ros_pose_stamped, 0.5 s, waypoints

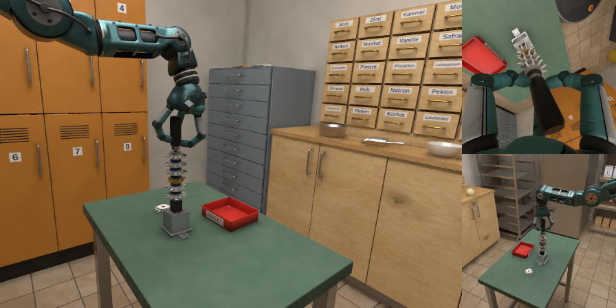R 636 17 246, -17 23 -96, -54 79 29, 24, tips 0 -23 135, 17 10 134, -15 9 134. Base. Camera 324 -637 391, 59 77 -23, 80 -60 4
pose: {position: {x: 0.6357, y: 0.0165, z: 0.2457}, orientation: {x: 0.294, y: -0.944, z: -0.138, w: 0.047}}
gripper: {position: 0.0240}
thumb: {thumb_x: 0.0000, thumb_y: -0.0234, thumb_z: 0.1352}
index: {index_x: 0.0172, index_y: 0.0100, index_z: 0.1344}
middle: {middle_x: -0.0151, middle_y: 0.0087, middle_z: 0.1343}
base: {forward: 0.0000, left: 0.0000, turn_left: 0.000}

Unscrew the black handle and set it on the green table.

pose: {position: {x: 0.6333, y: 0.0152, z: 0.2462}, orientation: {x: 0.466, y: -0.873, z: -0.127, w: 0.071}}
gripper: {position: 0.0246}
thumb: {thumb_x: 0.0000, thumb_y: -0.0245, thumb_z: 0.1353}
index: {index_x: 0.0179, index_y: 0.0100, index_z: 0.1350}
middle: {middle_x: -0.0162, middle_y: 0.0088, middle_z: 0.1344}
